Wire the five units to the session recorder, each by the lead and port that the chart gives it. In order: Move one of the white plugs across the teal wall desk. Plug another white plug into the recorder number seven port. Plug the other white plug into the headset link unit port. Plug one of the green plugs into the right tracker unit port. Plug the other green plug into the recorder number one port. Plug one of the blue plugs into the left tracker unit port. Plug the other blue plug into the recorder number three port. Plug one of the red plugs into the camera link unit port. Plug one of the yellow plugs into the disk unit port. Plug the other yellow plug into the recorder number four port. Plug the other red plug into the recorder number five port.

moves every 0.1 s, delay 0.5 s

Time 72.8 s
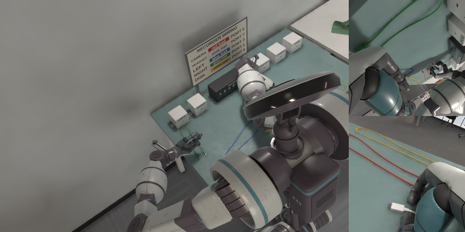C552 R579890578527595516562496422011t525537632i526581635m509554593e558823480 L467854486581458542465409478011t521464653i523420655m509446593e416810348

Rt499503501i500495500
Rt499503501i500495500
Rt500504501i501495500
Rt499504501i500496500
Rt499504501i500497500
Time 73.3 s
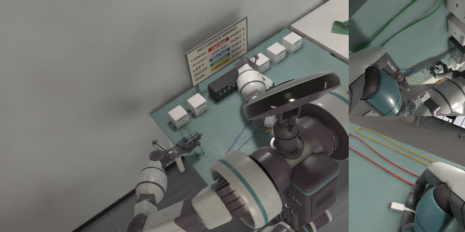C552 R579890578527595517562496422005t525539633i527574635m509554593e558823481 L467854486581458542465409478011t521464653i523420655m509446593e416810348

Rt499501500i500498499
Rt500506497i501493496m500500497
Rt500510496i502490494m500499496
Rt501510496i502491495m500499496
Ri502491495m500500496
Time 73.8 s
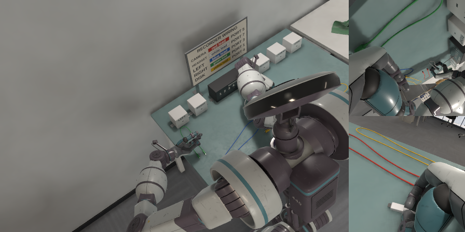C552 R579890578527595516562496422000t525542633i527567636m509554593e558823481 L467853486581458542465409478011t521464653i523420655m509446593e416810348

Rm500500496
Rt500510496m500500496
Ri501490494m500500496
R501503499 L501500501
R501501499t501510496m500500496 L505500504
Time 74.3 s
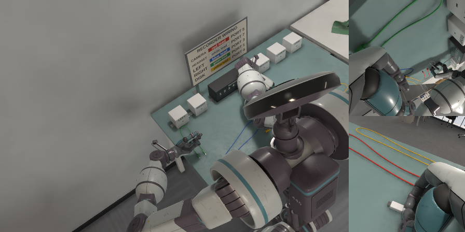C552 R579890578527595516562496422000t525544632i528564635m509554589e558823481 L467853486581458542465409478011t521464653i523420655m509446593e415810349

R500498499 L510499507
R500491500500498500500 L518497513
R501484502500496500500t503508497i496492495m500502498 L526496519500499500500
R503479504500493501500t503505498i495495496 L534495524
R505477506499490501500t504504498i497496497 L539495528e507507524
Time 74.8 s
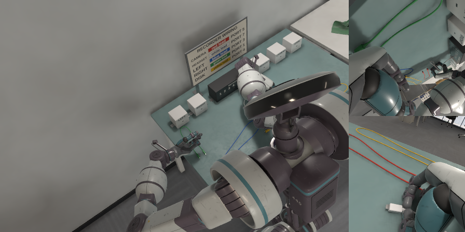C552 R579890578527595516562496422000t524544632i533564636m509554583e558823481 L467853486581458542465409478011t521464653i523420655m509446593e415810349

R507477508499486502500t501505498i500495497 L542495530500499500500e508507528
R508478510500483502500 L542496530
R508481510500482502500t500507497i501494497 L542498530499498501500
R507484509500481502500t501506498 L541498530
R507489509500481502500i501495497 L542500529
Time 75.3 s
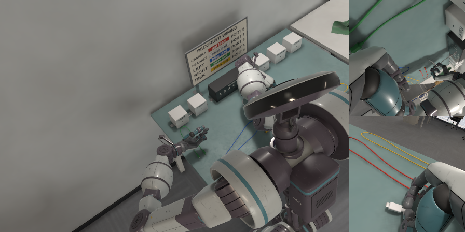C552 R580884579525595518567496426000t523545633i529564635m509556579e557825478 L479852494581458542465409477011t521464653i523420655m509446593e418813355

R507495508500482502500i501494497 L542501530499499500500e515507533
R506498509500482503500t501507497i502493496 L542500531499498500500e515505535
R506500508500482503500t501506497i501494496 L541500530e517504534
R507500508500482502500t501508497i501493496 L541500529e520504534
R507500508500481502500t501509496i501492495 L542500529500499501500e522503535
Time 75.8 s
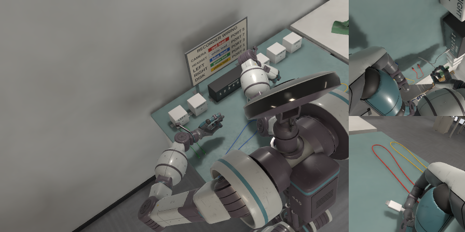C552 R583872584515596522586499450000t524545633i528563635m509556579e562831473 L501850510580459543466409477011t521464653i523420655m509446593e425818371

R506501508500481503500t501510495i502491494 L542503529e523503534
R506500508500482503500t501511495i502490494 L540503529499498500500e524503533
R507500509500482503500t501512494i502489493 L538506527e526503531
R507502509500482503500e529507497 L536508526e528503529
R506505511500482504500e539506500 L535509525e530503527
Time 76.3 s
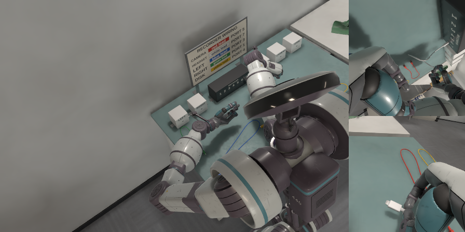C552 R586871588502597524598502481000t524545634i528563635m509556579e569836468 L524850526580458544466409476011t521464653i523420655m509446593e435822389

R506509512500482504500t502512494e543504502 L535511524e531503525
R505511513500484503500e539501504 L531510521500498501500
R504512512500487503500e528499504 L525508518
R502510509500491503500e516499503 L516506512
R501507506501495502500 L510504507
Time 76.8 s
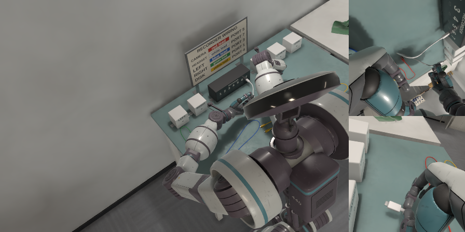C552 R588871593490597521599506516000t524545634i529564636m509556579e581840465 L545852541579459545466409476011t521464653i523420655m509446593e450824406

R501503503501498501500t502510495i501490494 L504502503
R500501501t501509495i500491494 L501500501499500500500
Rt501506497i500494496
hold
hold
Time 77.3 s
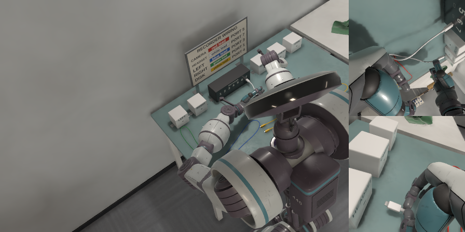C552 R590877599481597516590511541000t524545634i530564636m509556579e597841467 L560856552579459546467409475011t521464653i523420655m509446593e465826417

hold
hold
hold
R499502502499498500500
R498504506497495501500
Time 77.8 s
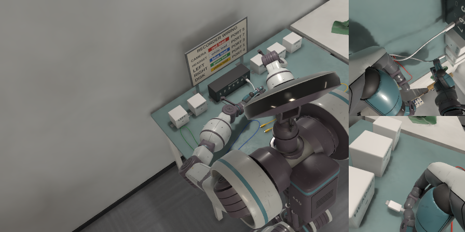C552 R590877600480597516590511543000t523545634i528563636m509556579e598841467 L561857552579459547467409476011t521464653i523420655m509446593e466826418

R497506510496492502500
R495507513495490502500
R495507512496492501500t502508496i502493495
R495504510497495501500t502509496i502492495
R496503506t502510495i502491494
R498501504t501509496
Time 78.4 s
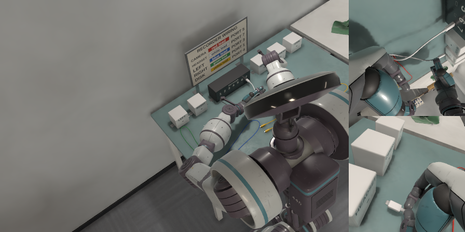C552 R589879602479597512587513547000t523545634i528563636m509556579e599839470 L561857552579459547467409476011t521464653i523420655m509446593e466826418

R499500501t501506497i500494496
Ri499494496
hold
hold
hold
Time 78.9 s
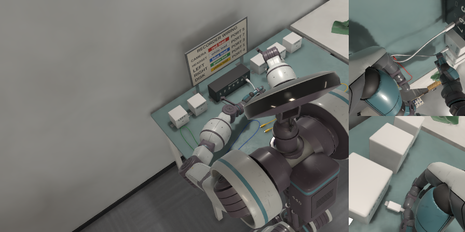C552 R587882606476597504582518555000t524545634i530563636m509556579e598836476 L561857552579459547467409476011t521464653i523420655m509446593e466826418

R500501502
R500502504
R499502504
R498501503
R498500503
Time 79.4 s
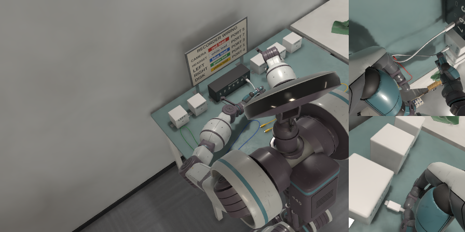C552 R587882607476597504582518555000t523545634i529563635m509556579e598836476 L561857552579459547467409476011t521464653i523420655m509446593e466826418

R499499503
R499500502
R498500502t502507496i501493496
Rt502508496i501492495
Rt502509496
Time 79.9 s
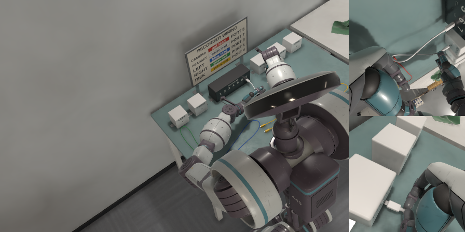C552 R587882608476597504582518555000t523545634i529563635m509556579e598835477 L561857552579459547467409476011t521464653i523420655m509446593e466826418

Rt502510495i502491494
Rt502511494i502490493
Rt502512494i502489493
R498499502
R497498503
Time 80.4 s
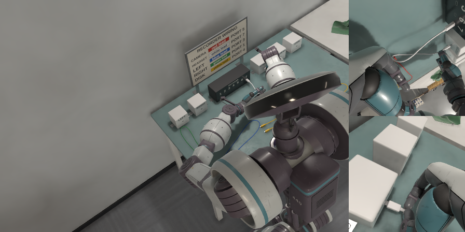C552 R586882609476597504582518555000t523545634i528563635m509556579e597834478 L562857552579459547467409476011t521464653i523420655m509446593e466826418

R496498503499501499500
R496499503
R496499503
hold
hold
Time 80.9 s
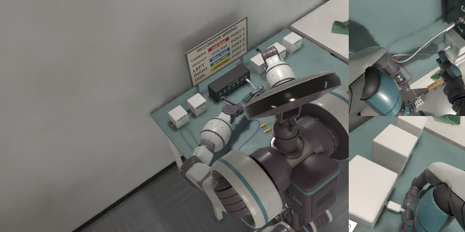C552 R586882609476597504582518554000t522545634i530563636m509556579e597834478 L562857552579459547467409476011t521464653i523420655m509446593e466826418

R497500502
hold
hold
hold
R496499502500501499500
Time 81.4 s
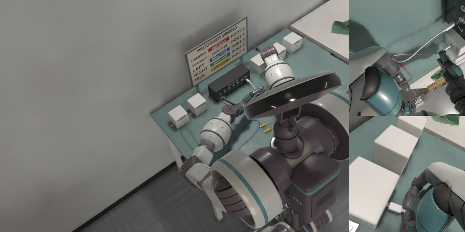C552 R586882610477597504583518553000t520546634i530563636m509556579e596833479 L562857552579459547467409476011t521464653i523420655m509446593e466826418

R495499502501502497500
R493498502501502496500
R493498503501501497500
R494499504501501498500
R494500503
hold
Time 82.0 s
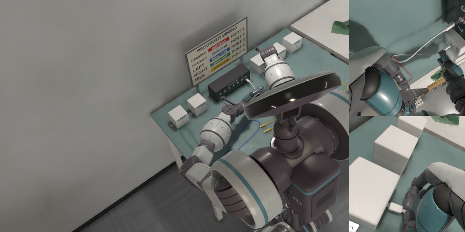C552 R586882610477597504583517553000t520546634i530564636m509556579e596833480 L562857552579459547467409476011t521464653i523420655m509446593e466826418

R495500503
hold
hold
R494500504498500503500
R494500505496500506500
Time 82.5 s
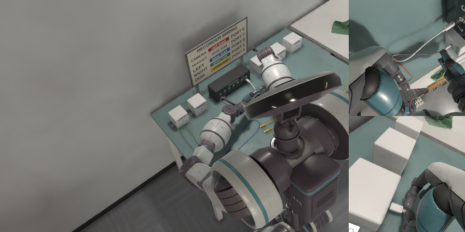C552 R585881610482598506585512550000t520546634i530564636m509556579e594833480 L562857552579459547467409476011t521464653i523420655m509446593e466826418

R494499506495500507500
R494500505495500506500
R494500504
R493499505498499501500
hold
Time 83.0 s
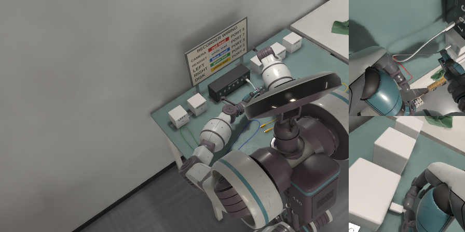C552 R585882610479598504585516550000t520546634i530564636m509556579e594832481 L562857552579459547467409476011t521464653i523420655m509446593e466826418

hold
hold
R496500502
R498500499
R499501497
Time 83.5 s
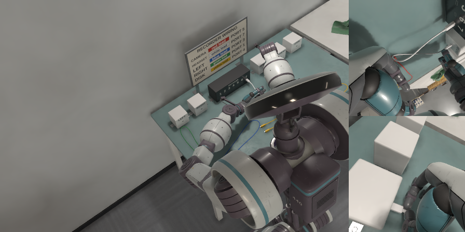C552 R584881611473596499584524548000t520545634i530564636m509556579e593829484 L562857552579459547467409476011t521464653i523420655m509446593e466826418

R500501496500500500500
R500500496
R500500497
hold
hold
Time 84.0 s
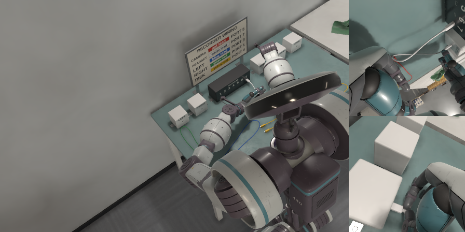C552 R584881610473596499584525548000t521545634i530564636m509556579e593830484 L561857552579459547467409476011t521464653i523420655m509446593e466826418

R499500500
Rt502507495i500494494m500499503
R499499501t501497499i498505498m500498509
Rt501491499i497515499m500499509
R500497500t500490501i497517501m500500508
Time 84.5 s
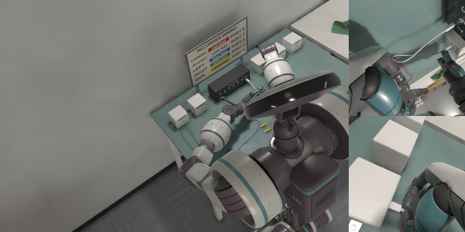C552 R584881609473596499584525548000t523545634i530564636m509556579e594830483 L561857552578459547467409476011t521464653i523420655m509446593e466826418

R501495498t500493500i498511501m500500507
R501493497
R502492497
R504488496
R507483493501500500500
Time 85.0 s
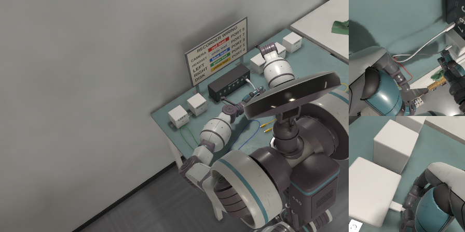C552 R584881610473596499584525548000t524543633i528570634m509554586e594830483 L561857552579459547467409476011t521464653i523420655m509446593e466826418

R513478487504500501500
R520475481506501502500
R526472476508501502500
R529470474509501502500e524519469
R530472474509501502500
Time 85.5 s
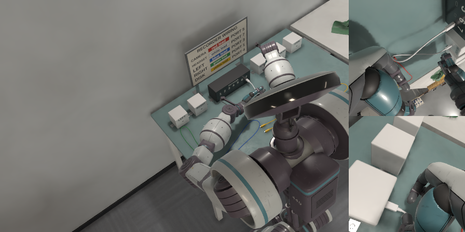C552 R585877608473596499584524548011t524536633i526581635m509554593e594831482 L561857552579459547467409476011t521464653i523420655m509446593e466826418

R528474477509501503500
R521480482507501502500
R514487489504501501500
R507494495
hold
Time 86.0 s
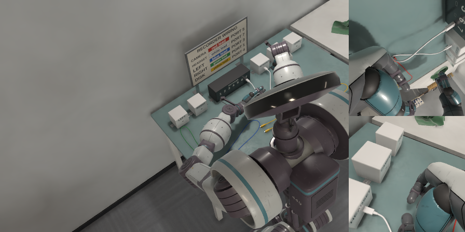C552 R596863598471595511584520550012t524536633i526581635m509554593e603840469 L561857552579459547467409476011t521464653i523420655m509446593e466826418

R500500501500500500500
hold
hold
Rt500497506i498505507
Rt500484516i496520517
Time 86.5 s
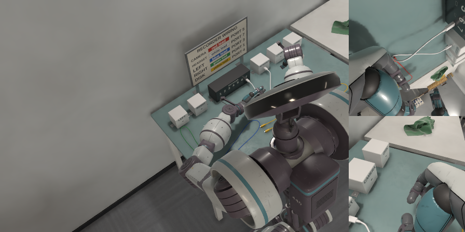C552 R606854590468592522585517550012t524536633i526581635m509554593e609845458 L561857552579459547467409476011t521464653i523420655m509446593e466826418

Rt500467519i496537517
Rt501459512i498536509
Rt499469503i500525500
Rt497484498
hold
hold
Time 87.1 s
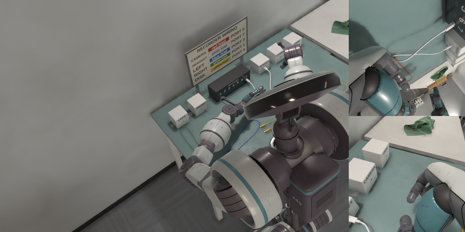C552 R606854590468592522585517550022t524530641i524590645m509554593e609845458 L561857552579459547467409476011t521464653i523420655m509446593e466826418

Rt499499500
hold
R499500499500499501500t500509501i500496501 L498500498
R497500497501498501500t500513501i499493501 L493499495
R493500495503495502500t500514501i499491501 L485498489
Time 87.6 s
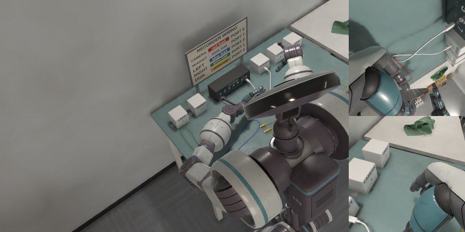C552 R606854590468592522585517550084t522487652i522628653m509554593e609845459 L561857552579459547467409476011t521464653i523420655m509446593e466826418

R489500492505492504500t500511500i500493499 L476497483
R485500489506489505500t500511500i500496498 L469496477
R482500486508486506500t500511500i500497498 L462495472
R481500485509485506500t500511500i500496499e512508473 L458494469e464496466
R481501485509485507500t500511500i500493500e514507473 L456494468e464495465
R480500486509485508500t500510500i500490500 L456494468e468495463
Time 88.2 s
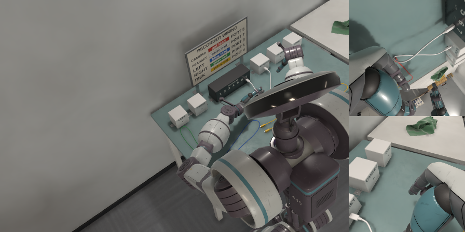C552 R604854589466591523583517554066t522499653i521617656m509554593e609846456 L558857550578459547467409476011t521464653i523420655m509446593e463826415

R480502486508485508500t500509500i500489500 L457496468e472496462
R480501486508484507500t500508500i500489500 L456494469e474495462
R480501486509484507500t500508500i501490500 L456494468e476494462
R480501486509484507500t500508500i501490500 L457495468e478494461
R480500486508484507500t500508500i501490500 L457494469e480493462
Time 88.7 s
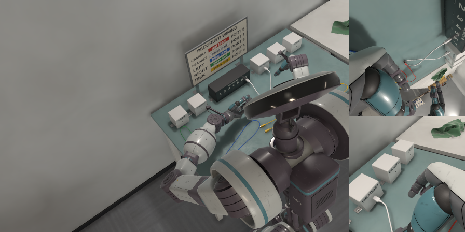C552 R594854582452584525565516575045t522516653i521608655m509554593e614850443 L538854535578460547468408476011t521464653i523420655m509446593e444824400

R479501486507484506500t500502500i501489500 L456495468e481491462
R478500486508484505500t500503500i500495500 L456494469e483490463
R477500485507483503500t500503500i500496500 L456495469e485489464
R476501485507482502500t500504499i500497499m500500499 L457495468501501500500e486488465
R475501486507482502500t500500499i500499500m499500500 L456495468e487487465
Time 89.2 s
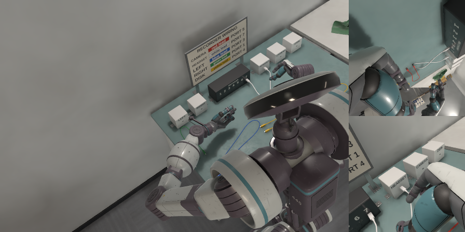C552 R582854575436574520539509592023t521529653i522591655m509554593e621852432 L514851518578460548467408476011t521464653i523420655m509446593e429820379

R475501486506483501500t500501500i500499500 L457495468e488487466
R475500485506482501500t500507499i501493499m500500497 L457495469e489486468
R475500485507482501500t501514497i502486496m500499496 L457495469e490485469
R475500486507482501500t500498500i500501500m500500501 L456495469e491484470
R475501486506482501500t500494502i499507502 L457495468e492484472
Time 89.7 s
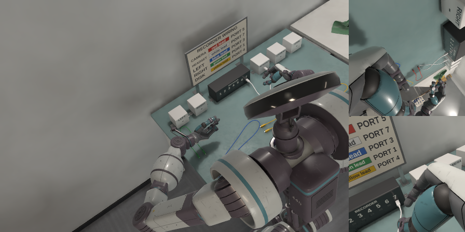C552 R569854567427568508508497600012t521535653i523581655m509554593e630850429 L490848501578460547467408476011t521464653i523420655m509446593e419814359

R475500486504482500500 L457495468e492483473
R474500486502482499500 L457495469e493483475
R473499486501481498500t500499500 L457495469e494483477
R474500486500481498500 L457495469e494483479
R474500486499481497500 L458496469e495484481
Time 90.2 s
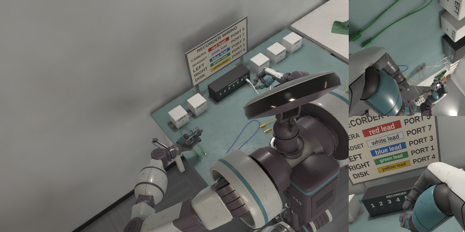C552 R555854558427567492476485596000t522544651i524572652m508553590e637847433 L467845484579460547467408476011t521464653i523420655m509446593e412805342

R473500486499481496500 L459496470e496485483
R472498487499482497500 L460494472
R473500486499482497500 L462495473
R473500485499481496500 L464496473
R472500486498481496500 L464496473
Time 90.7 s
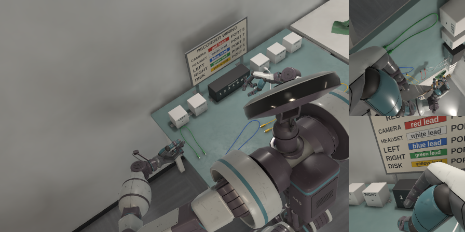C552 R542854549434570472445481582010t522536653i523580655m508554593e638844444 L443842467578460547467409476011t521464653i523420655m509446593e408795328

R470502485497482497500 L464496474
R468504483496482497500 L464496474e501497492
R465507481496482497500 L464495474
R463509480495483498500 L465496474
R461511479493483498500 L467495476
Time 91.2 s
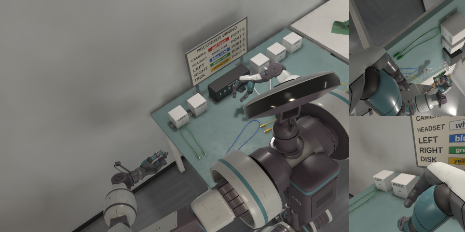C552 R528854541452573451420487559011t522536653i523580655m508554593e632840459 L422839452578459547467409476011t521464653i523420655m509446593e406788320

R461511479493483498500 L471496479
R463511480494484498500 L478498484
R468509482495487498500 L486499490
R476507486496490498500 L493499494
R485505491498493499500
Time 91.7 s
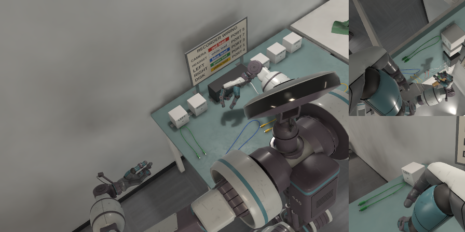C552 R511857530475570433405494530011t522536653i523580655m508554593e617836473 L402836438578459547467409476011t521464653i523420655m509446593e406785316

R491502495499496500500
hold
hold
hold
hold
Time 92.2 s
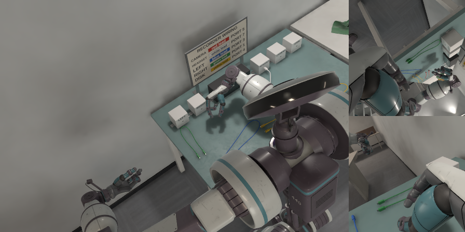C552 R493862520497562422400500503011t522536653i523580655m508554593e596832481 L392835430578459547467409476011t521464653i523420655m509446593e405783316

B500499501
B499496506
B498491515
R501500500 B498484526
L501499500 B497478536
B496473545
